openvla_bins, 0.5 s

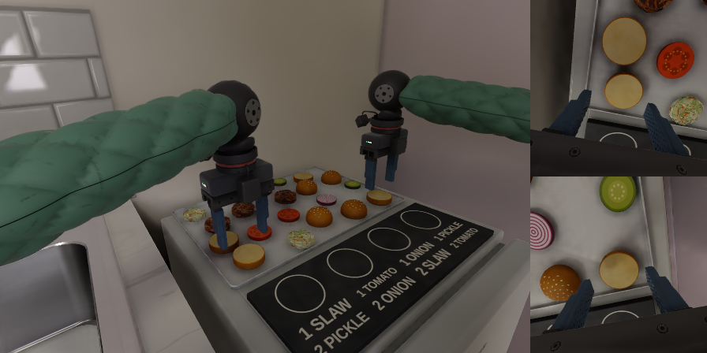R 281 9 683, 5 93 37, 83 -25 50, 67. L -39 98 488, 6 93 36, 83 -25 50, 69. Base. Camera 337, -5 -93 -37

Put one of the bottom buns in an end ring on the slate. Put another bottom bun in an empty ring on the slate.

129 132 128 128 125 127 156 132 134 133 128 125 127 159 128 128 128
